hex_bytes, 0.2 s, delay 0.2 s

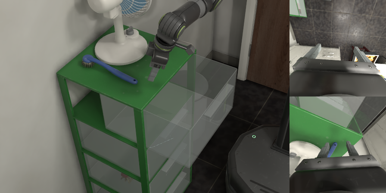R -24 926 1112, -33 94 11, -10 8 -99, 56. L 415 834 570, 0 100 0, 83 0 -55, 110. Camera 1884, -4 68 73, 100 5 0

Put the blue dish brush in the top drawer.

6BD7AD86E87278E9BA7CE800800800800800800000
